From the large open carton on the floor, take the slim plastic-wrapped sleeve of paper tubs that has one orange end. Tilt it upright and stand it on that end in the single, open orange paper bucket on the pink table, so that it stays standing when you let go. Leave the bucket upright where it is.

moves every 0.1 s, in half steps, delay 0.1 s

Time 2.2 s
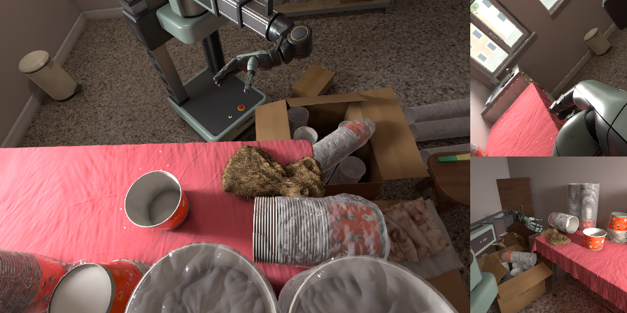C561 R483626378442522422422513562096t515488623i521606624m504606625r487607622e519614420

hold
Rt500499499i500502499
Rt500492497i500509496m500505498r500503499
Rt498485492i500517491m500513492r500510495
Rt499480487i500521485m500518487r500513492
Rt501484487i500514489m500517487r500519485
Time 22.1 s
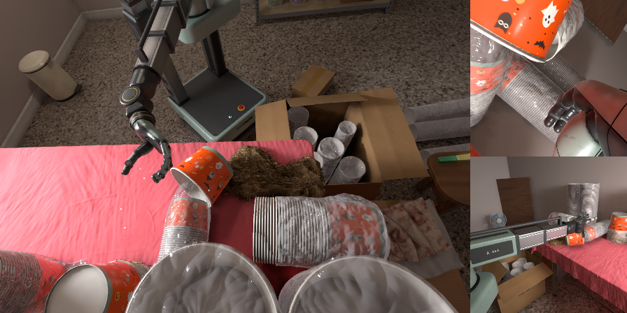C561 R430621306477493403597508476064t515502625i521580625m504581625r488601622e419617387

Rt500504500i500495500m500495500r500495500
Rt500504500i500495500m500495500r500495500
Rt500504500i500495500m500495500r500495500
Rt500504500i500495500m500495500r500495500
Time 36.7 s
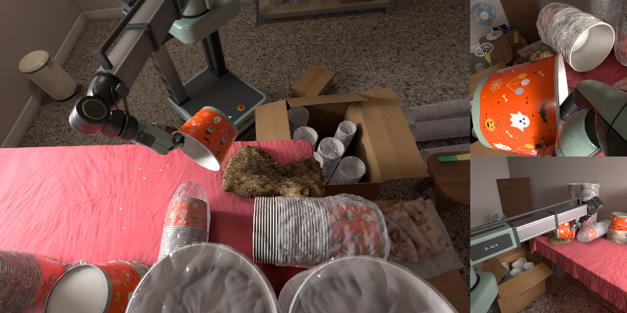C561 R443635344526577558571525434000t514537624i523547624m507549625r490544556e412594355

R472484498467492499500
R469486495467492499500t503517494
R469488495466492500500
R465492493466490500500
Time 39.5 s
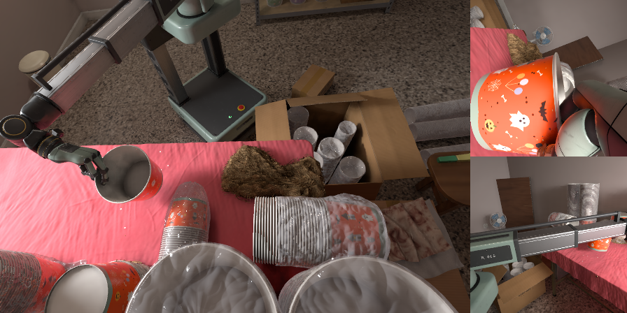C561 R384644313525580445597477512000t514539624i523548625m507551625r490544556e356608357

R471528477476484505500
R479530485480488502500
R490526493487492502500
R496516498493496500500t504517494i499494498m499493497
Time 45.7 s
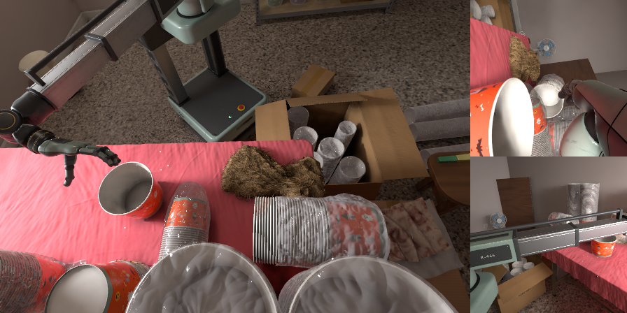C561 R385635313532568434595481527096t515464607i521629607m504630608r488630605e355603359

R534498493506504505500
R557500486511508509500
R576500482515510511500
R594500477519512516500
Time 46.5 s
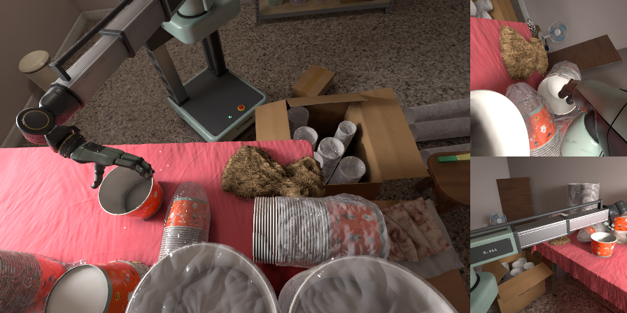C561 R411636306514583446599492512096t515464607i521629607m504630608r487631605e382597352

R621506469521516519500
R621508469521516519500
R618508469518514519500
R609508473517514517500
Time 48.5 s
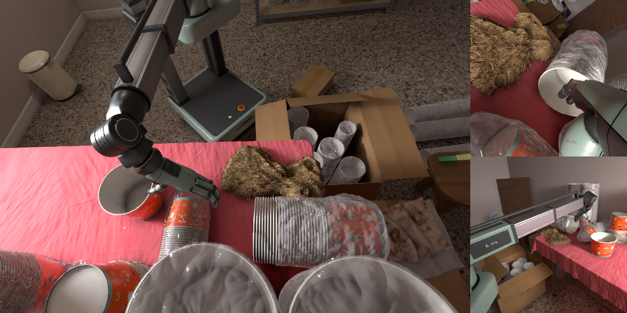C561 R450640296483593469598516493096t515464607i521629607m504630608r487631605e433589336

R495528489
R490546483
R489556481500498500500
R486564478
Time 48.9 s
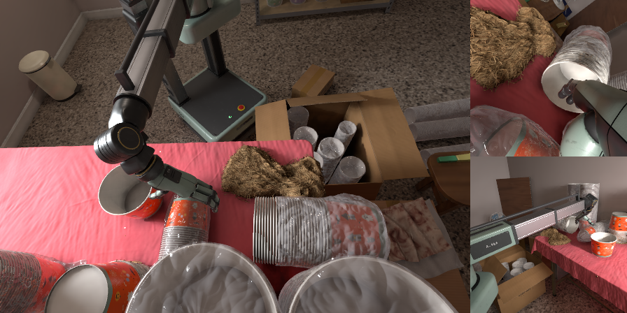C561 R449646294483593469598516493096t515464607i521629607m504630608r487631605e432593334

R485566476
R486562478
R490556483
R493542487
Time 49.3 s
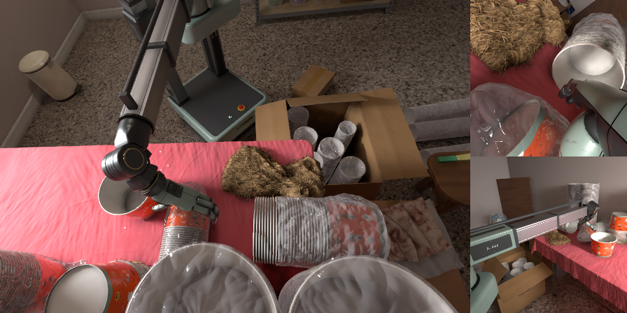C561 R446658290483593469599516493096t515464607i521629607m504630608r487631605e429604330

R496530491
R498514494
hold
hold
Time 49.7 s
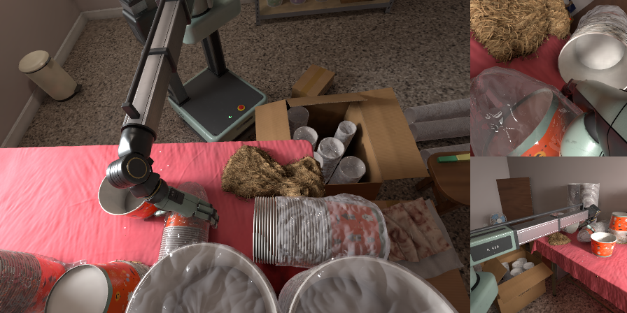C561 R445663288483593469599516493096t515464607i521629607m504630608r487631605e428610328

Rt500502502i500499502m500498502r500498502
Rt500505505i500495505m500495505r500495505
Rr500495505
Ri500494505m500495504r500494505
Rt500503502i500494504m500494504r500493505
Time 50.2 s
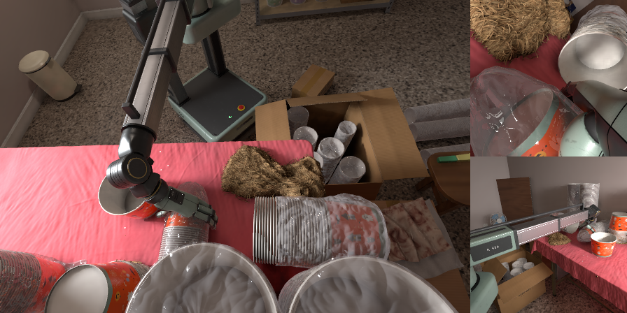C561 R445663288483593469599516493096t515468611i521625612m504626613r487626609e428610328

Rt500503502i500494504m500495504r500493504
Rt500503502i500494504m500495504r500494504
Rt500503502i500496503m500495504r500495504
Rt500503502i500496503m500495504r500496503
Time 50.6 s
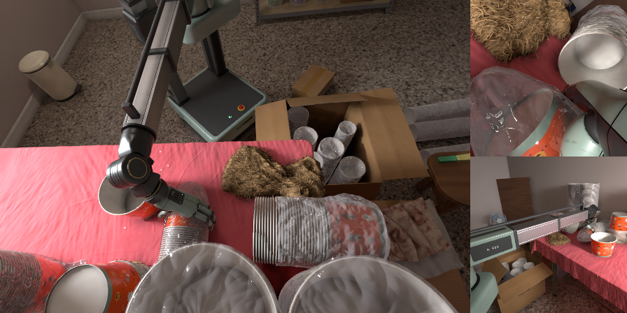C561 R445663288483593469599516493096t515472614i521618617m504619618r487618615e428610328

Rt500503502i500496503m500494503r500495503
Rt500504502i500495503m500494503r500494503
Rt500504502i500495503m500494503r500495503
Rt500505503i500495503r500501500
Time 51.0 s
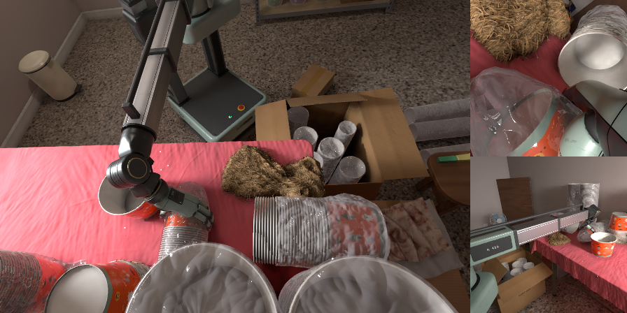C561 R445663289483593468599516493096t515477617i521612620m504612622r488612619e428610328

Rt500504503i500495503m500495503r500502499
Rt500504502i500494503m500495502
Rt500499499i500499500m500499500
Rt500515504i499490503m500497500r500497501
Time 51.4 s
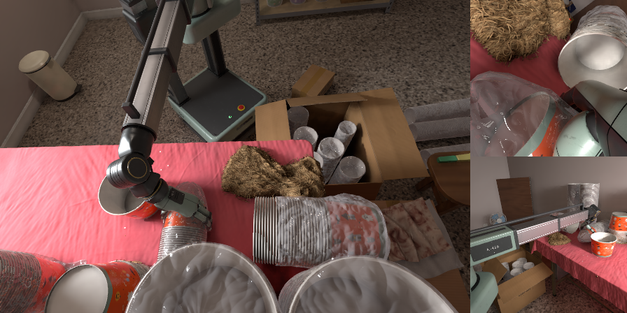C561 R445663289483593468599516494096t515480619i521610623m504608625r487613618e428610328

Rt501530507i499481505m500493501r500495502
Rt501543506i499475505m500488501r500494502
R500500507i499475505r500495502
R502500516r500496501
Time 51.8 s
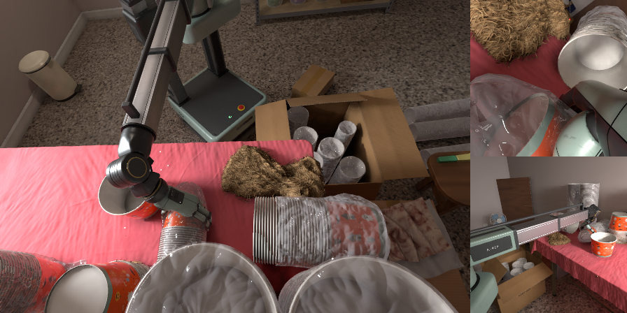C561 R445663289483593468599516493096t515482620i521608623m504606625r488608620e428610328

R503500532i499475505
R504500546t503541504i499475505
R507500557t504541504i499475505r500491503
R510500565i499475505m500488501r500497501
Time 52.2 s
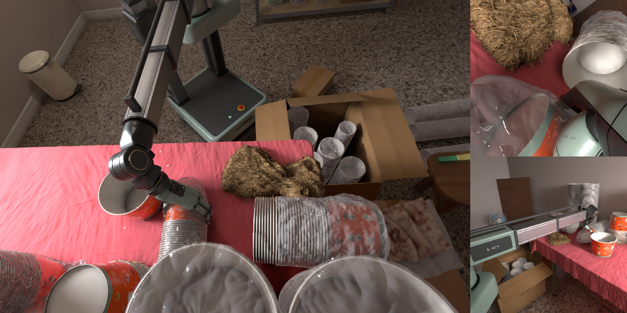C561 R446662294483593468598516493096t514482620i521609623m504607624r487608620e428609333

R513500569r500492502
R514500571
R517502572t501540503r501496501
R519502570t500539503r501491502
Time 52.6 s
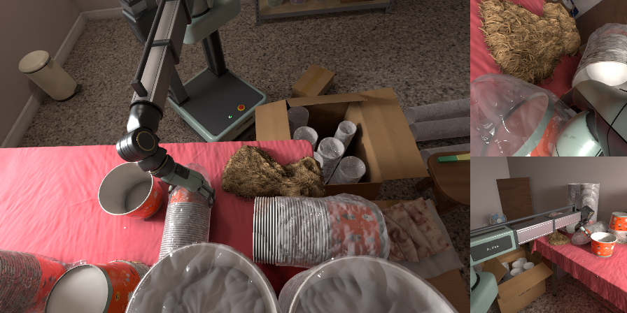C561 R448662306482593468598516493096t517483621i520610622m503607624r487608621e430609344

R520502569i500474506r501496501
R520502569
R519502570t498538503i500473506
R517502572
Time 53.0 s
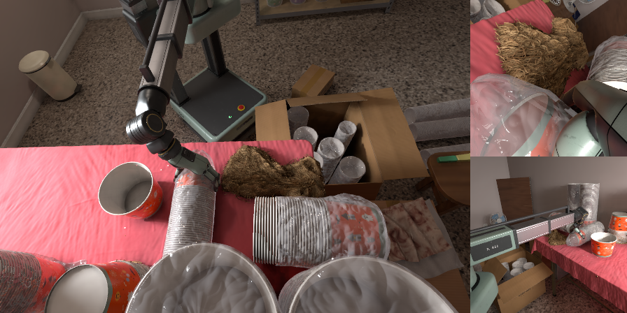C561 R451662319482593468598516493096t516483621i520610622m503607624r487608620e433609357

R514502571
R513502569
R510502565
R507502557
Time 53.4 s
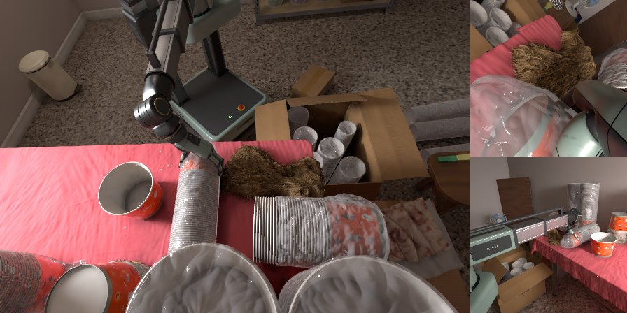C561 R453662331482593468598516493096t514483621i521610622m503608624r487609620e435609369

R506504545t500537504i500473506m501485502
R505504534
hold
R501502509t502537504i499473506r500494502
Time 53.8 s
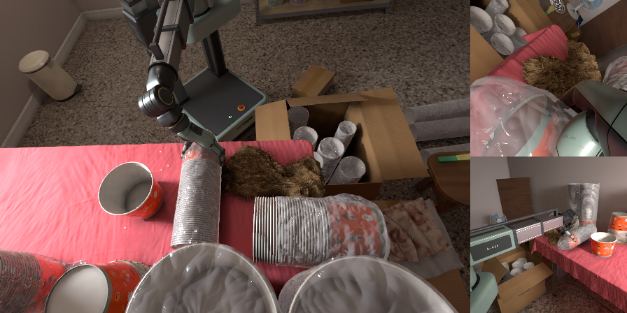C561 R454663339483593468598516493096t513483621i521610623m504608624r487609620e436610378

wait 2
Rt501518504i500487504m500493501r500497501
Rt499500500i501500500m500500501r501500500
Rt500499500i500501500m500501500r500501499
Rt501500499m500501499
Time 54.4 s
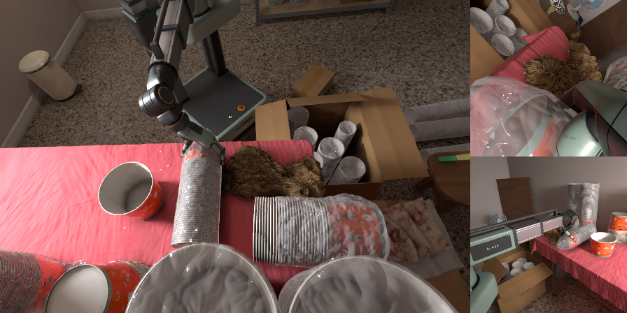C561 R454663339483593468598516493096t512482621i521610622m504609625r487610620e436610378

Rt502501500i500501499r500501499
R501502502i500502499m500501499r500502499
Rt501496498i500505497m500504497r500505497
Rt502493496i500507495m500508495r500508495
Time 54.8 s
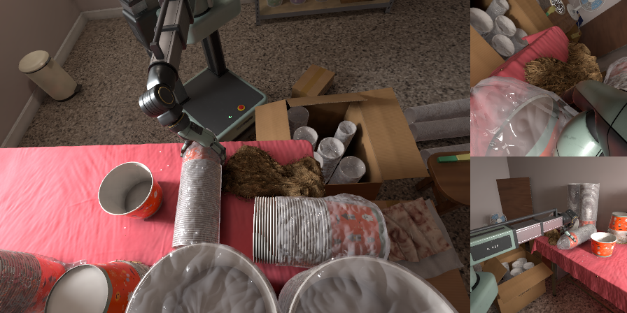C561 R454663339483593468599516493096t512481619i521612622m504610624r487611619e436610378

Rt506491494i500508494m500510493r500509494
Rt502491494i500509493m500511492r500509494
Rt498493494i500510492m500511492r500509493
Rt498493494i500509492m500510492r500509493
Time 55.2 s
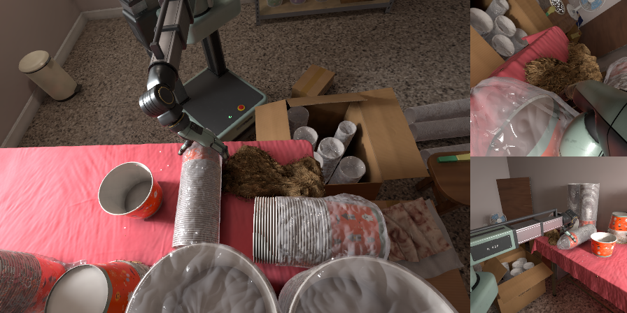C561 R454663339483593468599516493096t517471614i521621615m504621616r487621612e436610379

Rr500507494
Rt501497496
hold
hold
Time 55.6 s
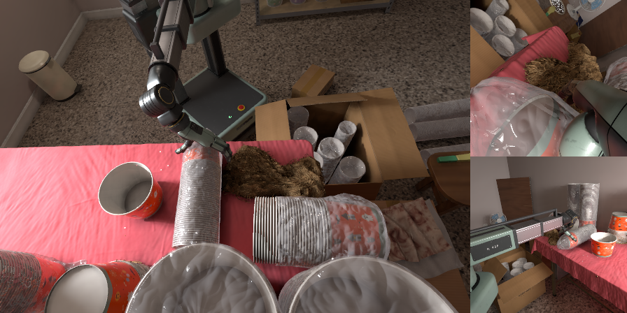C561 R454663339483593468599516493096t515464607i521630607m503631608r487631604e436610379

R501494502
R502484503499500498500
R506468501
R505454494502498499500
R506444478507498500500
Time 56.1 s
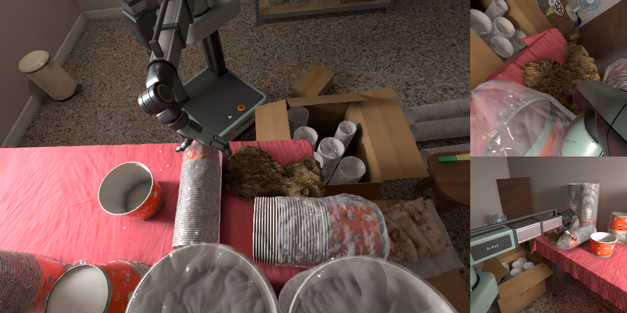C561 R455660340484593468599515493096t515463606i521630607m503631608r487631604e436608379

R506444456514498499500
R504448438522500499500
R502458427527500500500
R500466421527500500500
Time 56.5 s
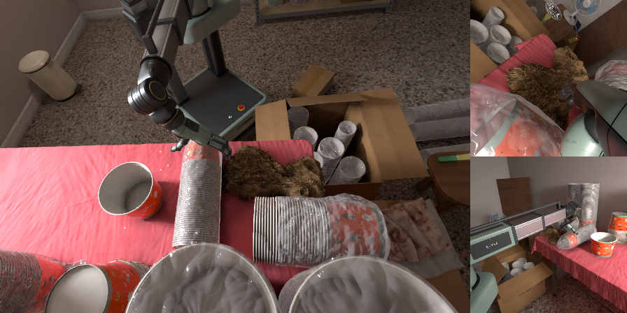C561 R455651333484596475599515496096t515463606i521630607m503631608r487631604e437599369

R498476418524500500500
R499486420517500500500
R498494425510500500500
R499500437
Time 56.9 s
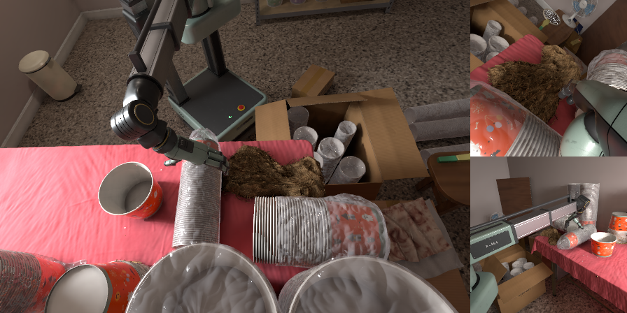C561 R455646319485598490599515498096t515463606i521630607m503631608r487631604e436594346

R501504450
R501504467500500500500
R501502484
hold
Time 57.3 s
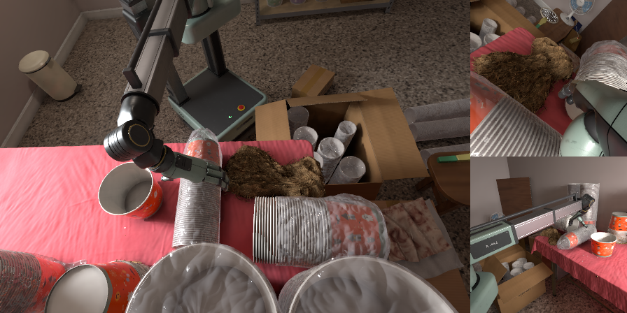C561 R455646309485598492599515498096t515463606i521630607m503631608r487631604e436594335

hold
R497512500503500500500
R494526499
R492544496506500501500
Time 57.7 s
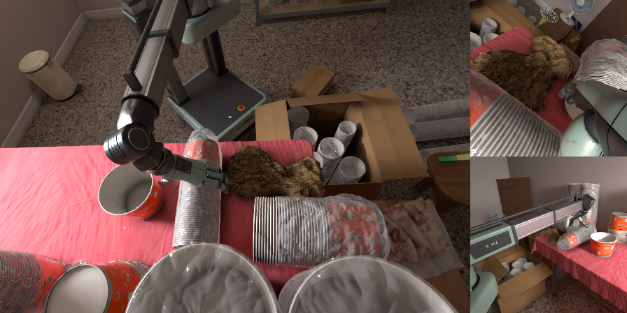C561 R454648309484599493599515499096t515463606i521630607m503631608r487631604e436594334

R490552497507502500500
R490554497508502501500
R492550499507502500500
R494538499506500501500
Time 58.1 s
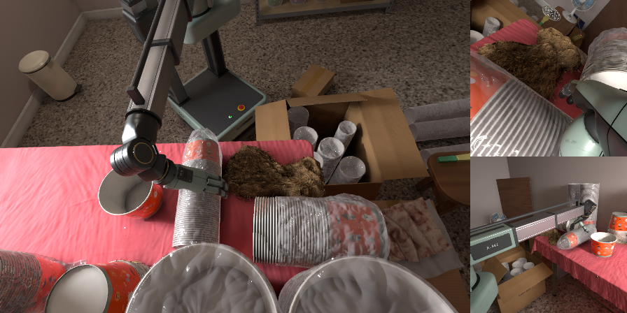C561 R452657308484599498599516498096t515463606i521630607m503631608r487631604e434603332

R497528500504500499500
R498514501
R500504500
hold
